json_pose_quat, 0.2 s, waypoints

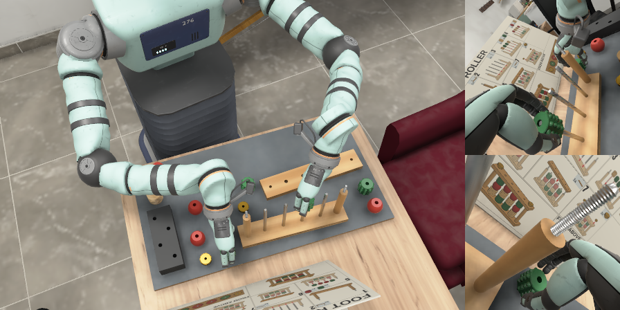R 652 -109 48, 0 0 -100, 93 -37 0, 42, tips 13 12 105, 17 67 106, 4 67 106. L 658 88 140, 2 0 -100, -62 78 -2, 31, tips 12 -18 104, 17 -61 105, 3 -62 105. Camera 990 -202 1077, -47 18 -86, 43 90 -5
{"right": {"position": [0.652, -0.109, 0.048], "rotation": [0.002, 0.827, 0.562, 0.000], "gripper": 0.042, "thumb": [0.013, 0.012, 0.105], "index": [0.017, 0.067, 0.106], "middle": [0.004, 0.067, 0.106]}, "left": {"position": [0.658, 0.088, 0.140], "rotation": [0.011, -0.330, 0.944, -0.005], "gripper": 0.031, "thumb": [0.012, -0.018, 0.104], "index": [0.017, -0.061, 0.105], "middle": [0.003, -0.062, 0.105]}}

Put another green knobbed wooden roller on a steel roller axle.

{"right": {"position": [0.652, -0.109, 0.035], "rotation": [-0.002, 0.827, 0.562, -0.001], "gripper": 0.016, "thumb": [0.012, 0.022, 0.105], "index": [0.017, 0.056, 0.106], "middle": [0.004, 0.056, 0.106]}, "left": {"position": [0.658, 0.088, 0.101], "gripper": 0.016, "thumb": [0.013, -0.025, 0.104], "index": [0.018, -0.057, 0.104], "middle": [0.003, -0.059, 0.105]}}
